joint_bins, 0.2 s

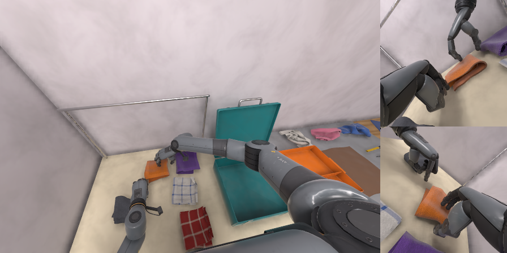R joints 52 25 -73 73 94 -38 -51, 535 66 57, 1 11 -99, 3 99 11, 55, tips 16 11 124, 27 83 125, 6 83 125, -16 82 121. L joints -29 15 -25 96 -87 -24 101, 429 178 45, 48 6 -87, -87 -10 -49, 0, tips 23 -44 81, 24 -48 124, 6 -44 75, -13 -40 67. Torso joints 799. Base. Head -10 45. Camera 130 -13 757, 70 -12 -71, -17 -98 0

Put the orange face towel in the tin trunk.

135 131 121 134 125 128 141 149 128 128 128 128 128 128 128 128 128 128 128 128 128 128 128 127 127 128 130 0 128 128 128 128 128 128 128 128 128 128 128 128 129 128 128 128 128 128
